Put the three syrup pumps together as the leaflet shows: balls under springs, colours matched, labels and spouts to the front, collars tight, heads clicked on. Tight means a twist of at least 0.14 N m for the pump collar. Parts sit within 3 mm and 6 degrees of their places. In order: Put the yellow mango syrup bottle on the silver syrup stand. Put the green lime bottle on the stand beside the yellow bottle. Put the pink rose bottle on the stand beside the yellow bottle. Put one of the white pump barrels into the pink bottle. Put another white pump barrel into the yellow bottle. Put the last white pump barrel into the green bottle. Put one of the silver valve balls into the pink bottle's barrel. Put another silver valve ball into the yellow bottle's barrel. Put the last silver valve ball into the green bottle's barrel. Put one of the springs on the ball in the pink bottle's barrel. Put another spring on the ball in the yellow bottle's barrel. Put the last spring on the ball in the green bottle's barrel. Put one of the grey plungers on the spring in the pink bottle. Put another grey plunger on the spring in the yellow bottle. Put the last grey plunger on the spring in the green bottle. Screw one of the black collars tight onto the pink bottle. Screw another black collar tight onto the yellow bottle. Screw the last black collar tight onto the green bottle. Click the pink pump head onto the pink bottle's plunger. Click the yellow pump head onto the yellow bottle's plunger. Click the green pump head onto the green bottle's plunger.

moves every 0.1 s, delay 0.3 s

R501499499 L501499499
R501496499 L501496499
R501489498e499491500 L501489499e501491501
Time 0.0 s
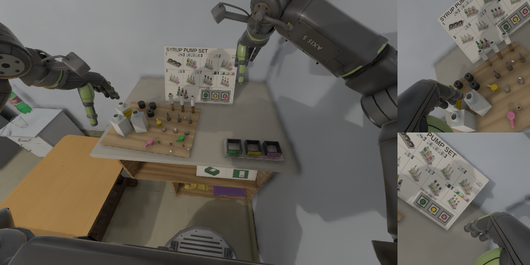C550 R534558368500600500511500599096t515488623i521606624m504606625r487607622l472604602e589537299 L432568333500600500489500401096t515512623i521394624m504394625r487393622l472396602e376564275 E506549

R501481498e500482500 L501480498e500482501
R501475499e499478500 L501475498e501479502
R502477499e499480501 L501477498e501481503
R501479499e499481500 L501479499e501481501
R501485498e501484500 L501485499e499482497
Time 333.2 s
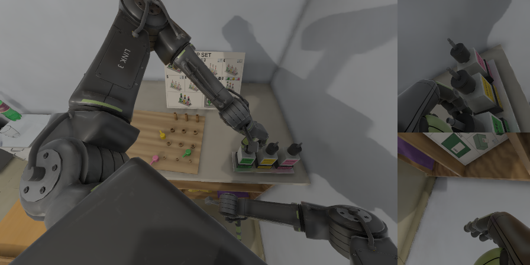C554 R549681263523575438559540570096t515488623i521606624m504606625r487607622l472604602e585595253 L549619323499600501401499485031t515476625i524431626m506430625r490460559l479460553e470525342 E537553

L501499498500508500500
L501499499500508500500r500499499l500499499e507493496
L500498499500508500500
L499499499500508500500e505495497
L501498499500508499500t500482496r500498499e501500500
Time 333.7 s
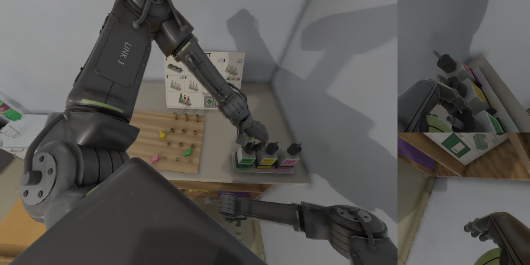C554 R549681263523575438559540570096t515488623i521606624m504606625r487607622l472604602e585595253 L549619322500600500400500503031t516476624i524430626m506430625r490459557l479459552e472519340 E537553

L501499500501508499500e496507504
L500499499501508500500
L500499498500509500500
L500499497500510500500
L500498498500516499500
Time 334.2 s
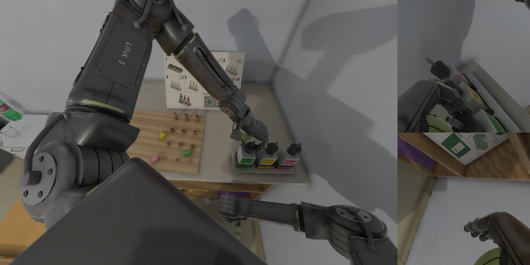C554 R549681263523575438559540570096t515488623i521606624m504606625r487607622l472604602e585595253 L549619323500600501402500520031t515476624i524431626m506430625r490457556l478458551e472519340 E537553

L500498499500524499500e477555513
L499499500500528499500e484556509
L499499499501530499500e497545504
L500498499501533499500
L500499498500536499500
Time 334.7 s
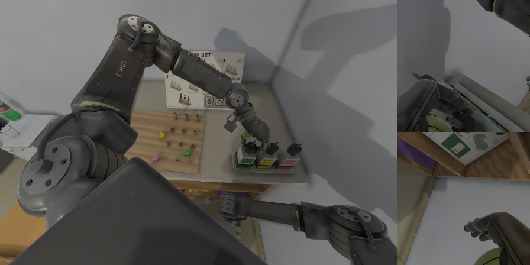C554 R549681263523575438559540570096t515488623i521606624m504606625r487607622l472604602e585595253 L550619323499600500413499549031t515476625i524431626m506430625r490457556l478458551e463537346 E537553

L501498498500536499500
L500499498500536500500e531508496
L500499499501536500500
L500499499501536500500
L500498498500536500500e534501490
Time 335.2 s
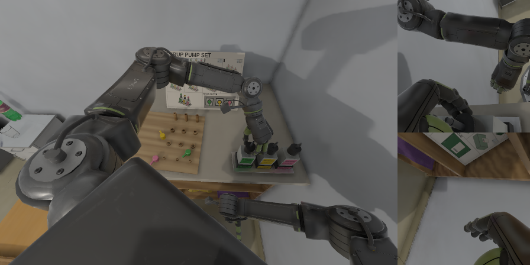C554 R549681263523575438559540570096t515488623i521606624m504606625r487607622l472604602e585595253 L549619322500600500459500591031t515476625i524431626m506430625r490457556l478458551e468553346 E537553

L500499498500536500500
L500499499501535499500
L499501498501534500500e532494488
L500499499501531500500
L500499499501527500500
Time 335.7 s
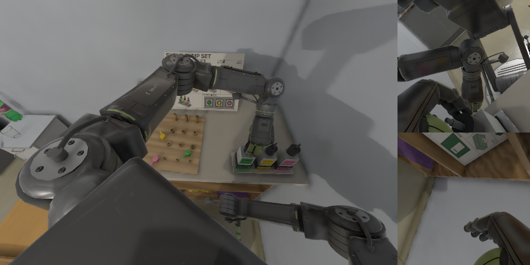C554 R549682263523575438559540570096t515488623i521606624m504606625r487607622l472604602e584596253 L549620322500600499519500598031t515476625i524431626m506430625r490457556l478458551e485556342 E537553

L499499499500519500500t496482495i499511497
L499499500500494500500
Lt493482495m501506498
hold
hold
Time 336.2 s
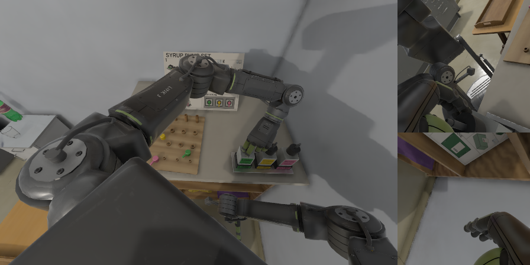C554 R549682263523575438559540570096t515488623i521606624m504606625r487607622l472604602e584596253 L549620322500600500564500577031t520476625i524430626m506431625r490457556l478458551e496554337 E537553

hold
L500499498500506500500t497479494i498512497m500508497
L500499498500511500500t498475492i498515496m500511496
L500499499500513500500t497474492e512495494
L500499499500514500500
